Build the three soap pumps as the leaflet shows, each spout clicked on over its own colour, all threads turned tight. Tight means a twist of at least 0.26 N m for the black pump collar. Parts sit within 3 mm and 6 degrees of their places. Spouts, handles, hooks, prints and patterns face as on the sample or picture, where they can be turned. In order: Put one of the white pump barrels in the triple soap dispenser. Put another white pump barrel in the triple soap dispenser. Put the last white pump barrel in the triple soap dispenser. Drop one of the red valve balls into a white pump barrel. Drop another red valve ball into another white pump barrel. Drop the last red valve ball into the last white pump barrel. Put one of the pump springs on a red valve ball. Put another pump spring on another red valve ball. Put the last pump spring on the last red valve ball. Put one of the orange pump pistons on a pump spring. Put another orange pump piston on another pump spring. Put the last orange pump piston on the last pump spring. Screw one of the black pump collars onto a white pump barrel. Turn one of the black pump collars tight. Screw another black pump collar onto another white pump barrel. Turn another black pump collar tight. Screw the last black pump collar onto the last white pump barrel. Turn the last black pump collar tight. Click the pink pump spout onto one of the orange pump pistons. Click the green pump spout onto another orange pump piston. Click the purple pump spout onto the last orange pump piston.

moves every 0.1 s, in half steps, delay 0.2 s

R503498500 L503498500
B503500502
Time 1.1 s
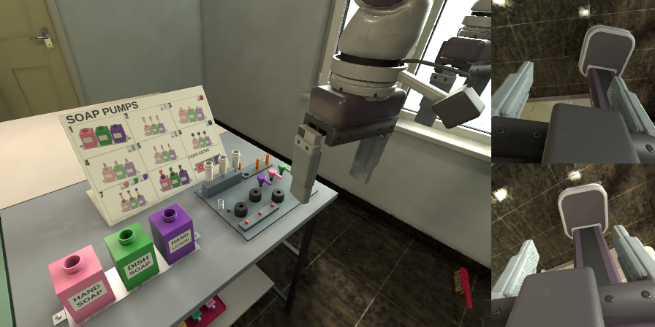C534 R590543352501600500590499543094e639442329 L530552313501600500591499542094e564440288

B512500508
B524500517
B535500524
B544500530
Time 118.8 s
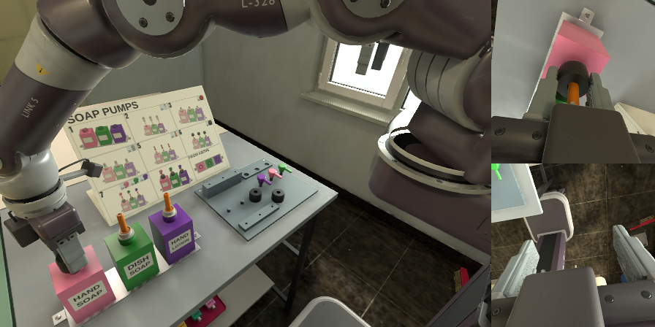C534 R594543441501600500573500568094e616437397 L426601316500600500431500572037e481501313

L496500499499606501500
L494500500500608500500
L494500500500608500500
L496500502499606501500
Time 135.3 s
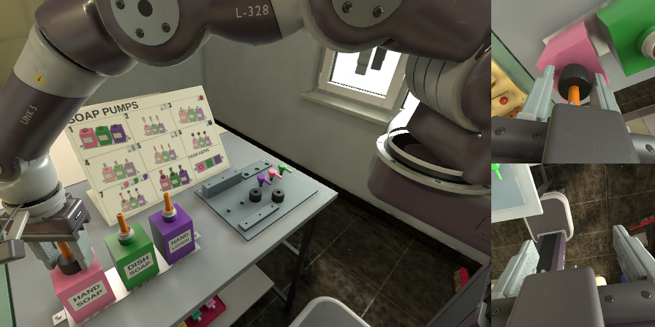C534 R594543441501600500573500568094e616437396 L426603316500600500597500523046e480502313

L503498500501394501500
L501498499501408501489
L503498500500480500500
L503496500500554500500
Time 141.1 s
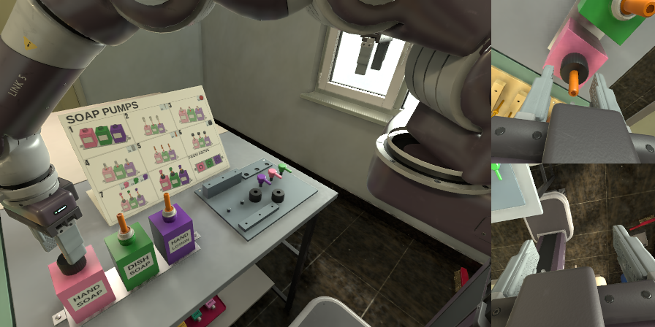C534 R594543441501600500573500568094e616437396 L426593316500600501592500460047e482494313

L564470557500468500500
L585478576500460500500
L596488585500454500500
L600494586501454499500
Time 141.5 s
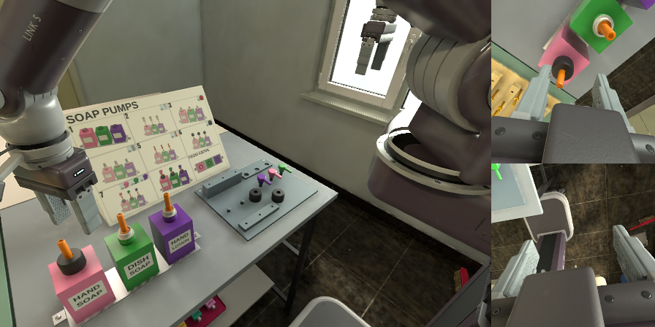C534 R593543441501600500573499568094e616437397 L434583323500600500597500474053e487481317

L599500585501454499500
L596506585501454499500
L597510586501454499500
L597514586501454499500
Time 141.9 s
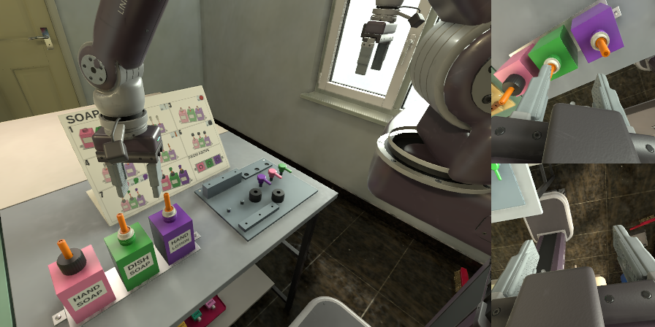C534 R594543441501600500573500568094e616437397 L457581344499600499599501513053e500469331

L596520585501454499500
L597524583504456498500
L596530582504456498500
L594536581501454499500
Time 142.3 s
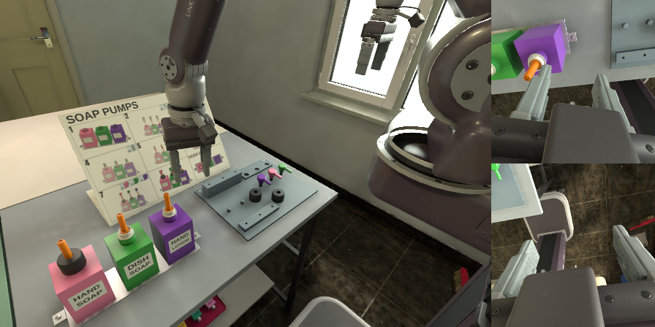C534 R594543442501600500573500568094e616437396 L478585362499600499589501546053e510468344

L590546580501454499500
L587556577503454500500
L579570570503454500500
L572582561504454498500
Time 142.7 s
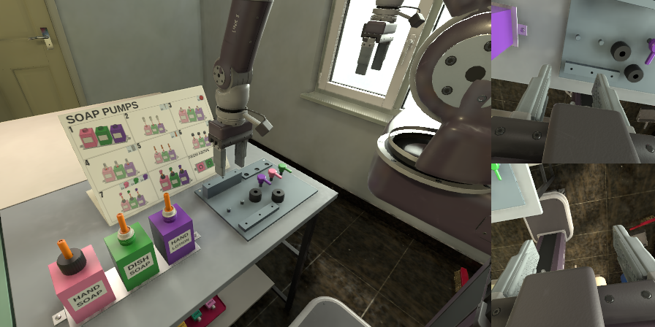C534 R594543442501600500573500568094e616437396 L496592378499600499571501570053e516472355

L554590545504458498500
L534588528501464499500
L518566513501474499500
L507540504503486500500
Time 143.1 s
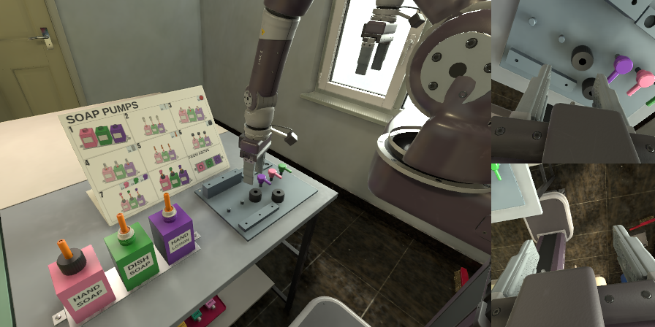C534 R594543442501600500573500568094e616437396 L511610391499600499543501590053e523487369

L503518500503494500500
hold
hold
hold
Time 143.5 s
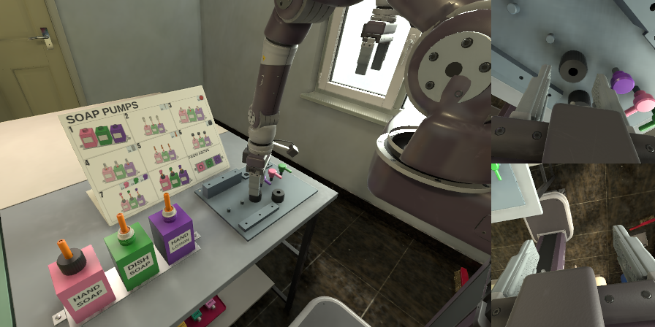C534 R594543442501600500573500568094e616437396 L513620393500600499531501595053e524497372

hold
hold
L500500497
L498500496
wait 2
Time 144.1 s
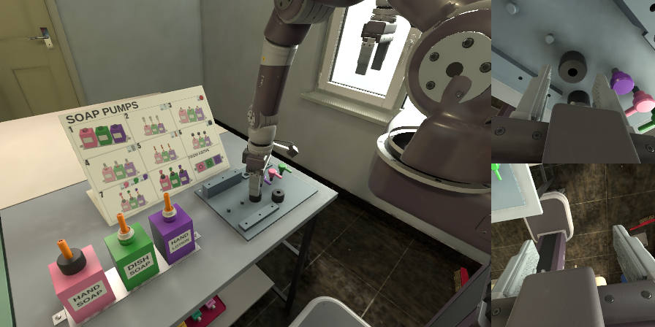C534 R594543442501600500573500568094e616437396 L513620393500600500531500595053e523497372

hold
L501518499
L501534499
L500534500
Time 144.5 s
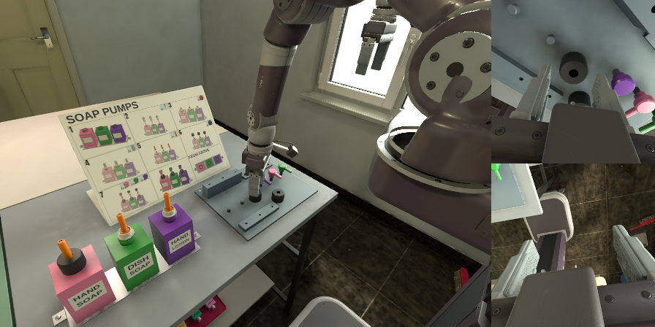C534 R594543442501600500573500568094e616437396 L513622393500600500531500595053e523499372

L500526500
L501512499
hold
hold
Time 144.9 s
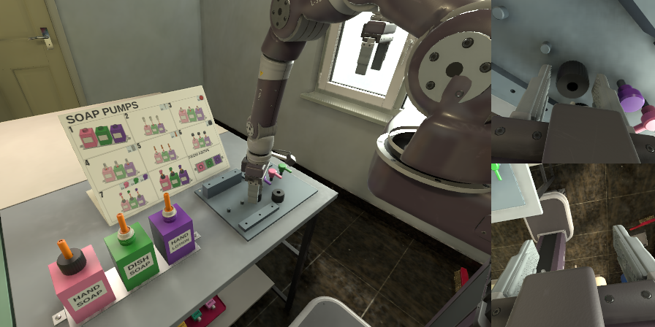C534 R594543442501600500573500568094e616437396 L513628393500600499531501595053e523504373

hold
L499500499500500500482
hold
L501498499
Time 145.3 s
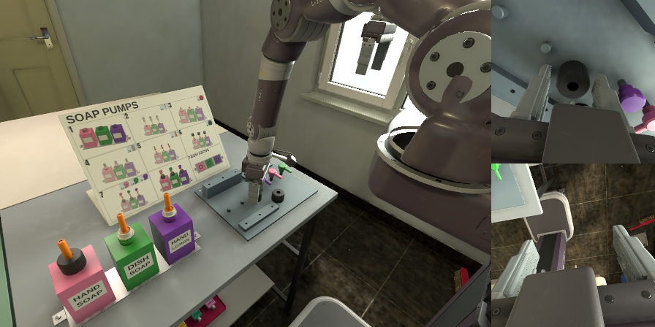C534 R594543442501600500573500568094e616437396 L513628393500600500531500595053e523504373

hold
hold
L500498497501500501497
hold
hold
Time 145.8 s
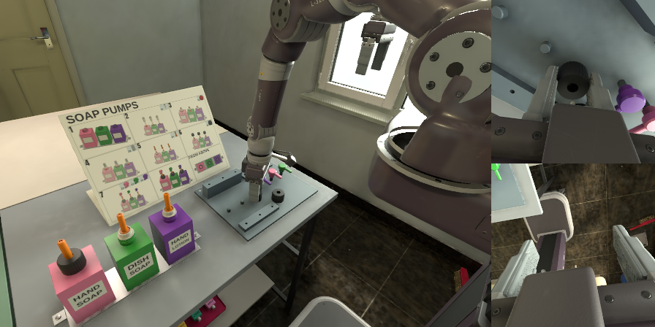C534 R594543442501600500573500568094e616437396 L513628393500600500531500595038e523504373

L501470499500492500500
L498438496500478500500
L486412485499450499500
L473398473499422499500
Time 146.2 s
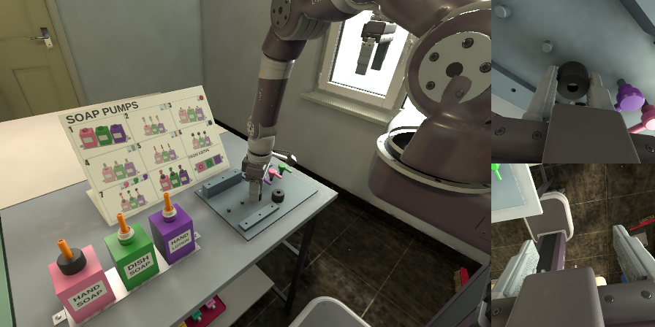C534 R594543442501600500573500568094e616437396 L513625393499600500529500596038e523502373

L456400456499410499500
L441410445500406500500
L431422436500406500500
L426432429499406499500
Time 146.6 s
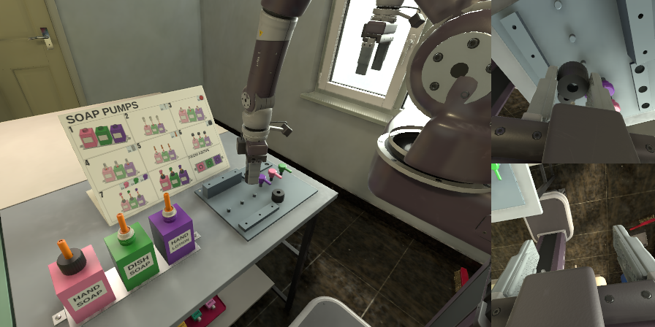C534 R594543442501600500573500568094e616437397 L505603386500600500469500595038e519479362

L422442425497406500500
L419450423497406500500
L416456420499406501500
L414462419499406501500
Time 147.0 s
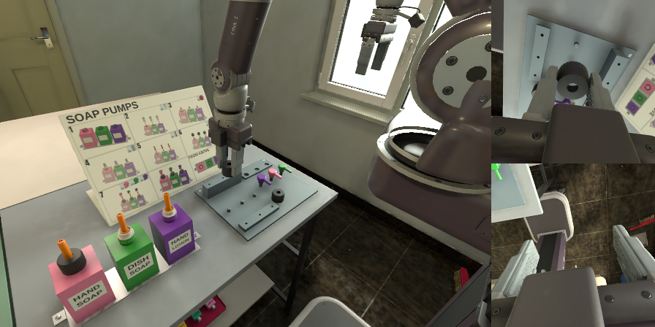C534 R594543442501600500573500568094e616437397 L491590374500600501419500559038e514470351

L413468417497406500500
L410472418499406501500
L411480416499406501500
L413486417499408501500
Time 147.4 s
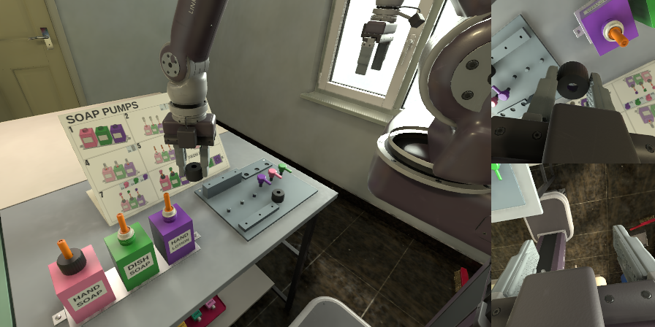C534 R594543442501600500573500568094e616437397 L469581355501600501401501483038e504467334

L414496419499410501500
L420506424499414501500
L443518444499432501500
L467524465499456501500
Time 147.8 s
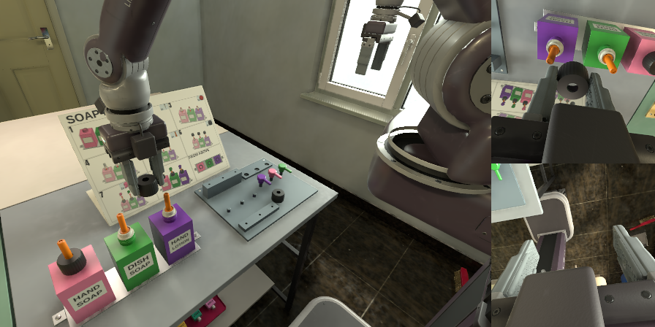C534 R594543441501600500573500568094e616437397 L452579340501600501429501429038e497470326

L485514484499478501500
L498504496499492501500
hold
hold
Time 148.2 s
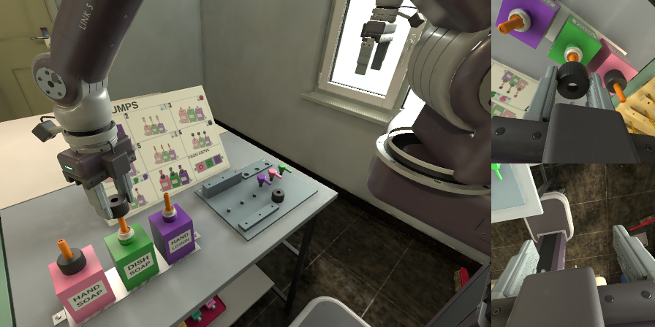C534 R594543441501600500573500568094e616437396 L443583331501600500459501409038e491477322

hold
L501498499
L501506499
L501522501
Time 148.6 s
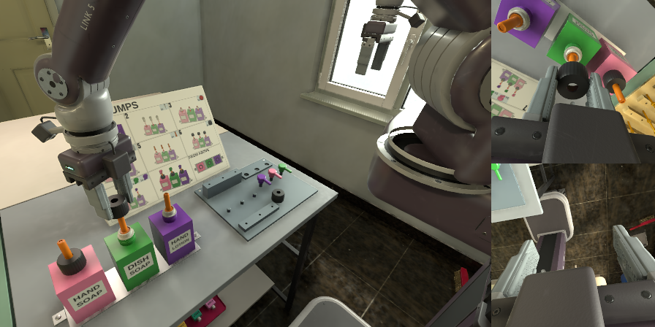C534 R594543441501600500573500568094e616437396 L443584331500600500459500409038e491477322

L503532503
L501532501
L501526499
L501518499
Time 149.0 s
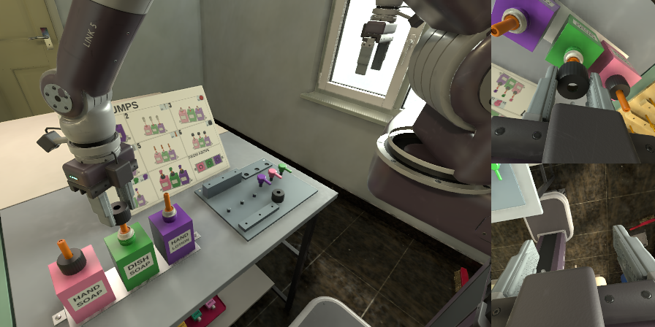C534 R594543441501600500573500568094e616437396 L443590332501600500459500409038e489481323

L503520500
L504532498
L504536498
L503532497
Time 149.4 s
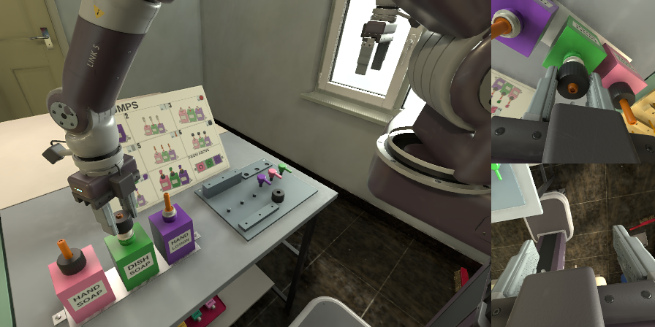C534 R594543441501600500573500568094e616437396 L443596332501600500459500409038e488486323

L501520499500524500505
L503508500500568500500
L501502499499600501500
L501502499500610500500
